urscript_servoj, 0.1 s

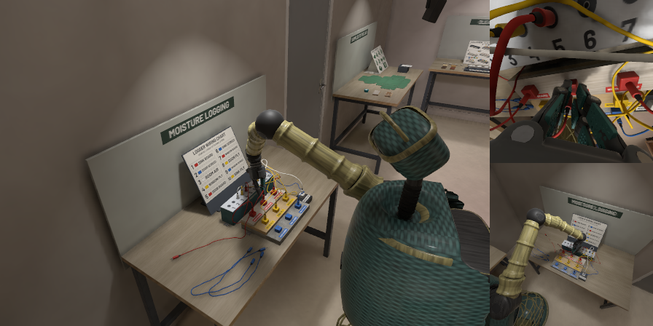R joints 121 3 -41 93 41 -68 165, 650 -524 128, -27 28 -92, -71 -70 0, 11. Torso joints 731. Base. Camera 228 808 1166, 31 -80 -52, -94 -33 -5
servoj([2.1041, 0.0551, -0.7102, 1.6201, 0.7209, -1.1839, 2.8872])
rq_move(229)
set_torso([0.731])
set_base([0.000, 0.000, 0.0000])

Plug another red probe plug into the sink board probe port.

servoj([2.0994, 0.0572, -0.7074, 1.6206, 0.7240, -1.1775, 2.8848])
rq_move(255)
set_base([0.000, 0.000, 0.0002])
